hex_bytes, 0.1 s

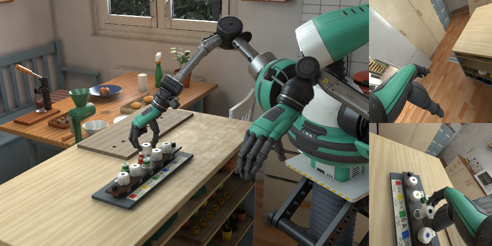R -145 628 1342, 1 100 1, -96 1 -29, 31, tips 15 21 124, 24 67 125, 6 67 126, -10 43 56, -22 42 51. L 162 450 859, 0 100 0, 86 0 51, 96, tips 15 12 123, 21 -106 124, 4 -106 125, -13 -107 122, -28 -104 102. Base. Camera 747, -1 38 93, 100 2 0

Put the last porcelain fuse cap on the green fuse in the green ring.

800800800800800800D52800800800800800800800800800800800800800800800800800800800800800000800800800800800800800800800800800800800800800800800800
